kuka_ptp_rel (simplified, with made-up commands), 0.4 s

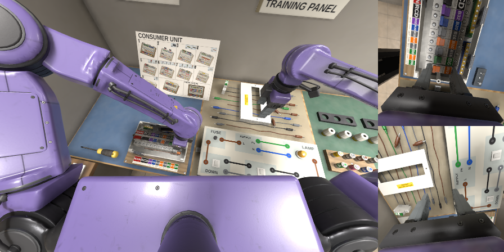R joints 142 74 45 126 -42 -106 1, 400 -299 190, 0 0 -100, -98 20 0, 57. L joints 129 7 56 129 -50 -71 19, 292 47 88, 4 21 -98, 98 -20 0, 44. Torso joints 774. Base. Head 0 64. Camera 111 0 619, 44 0 -90, -1 -100 0

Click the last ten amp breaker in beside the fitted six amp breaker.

R: PTP_REL {A1 -0.18, A2 -0.12, A3 0.01, A4 -0.40, A5 0.01, A6 0.10, A7 -0.36}
L: PTP_REL {A1 -1.14, A2 -1.13, A3 -1.04, A4 -0.67, A5 -1.60, A6 1.18, A7 0.24}
L: GRIP(33.8)
